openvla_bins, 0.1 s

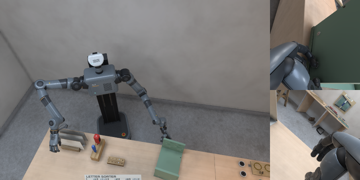R -619 467 1611, 3 74 67, -7 67 -74, 36, tips 17 20 124, 26 73 125, 6 73 124, -15 73 121. L 273 505 1833, -40 82 -40, -84 -51 -20, 13, tips 17 -26 108, 26 -66 108, 6 -44 74, -13 -40 66. Base. Camera 1778, -4 -64 -77

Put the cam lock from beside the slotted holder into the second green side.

129 128 128 128 128 128 100 128 127 128 128 129 128 128 129 128 128 129 128 128 128 128 128 128 128 35 128 128 128 128 128 128 128 128 128 128 128 128 128 128 128
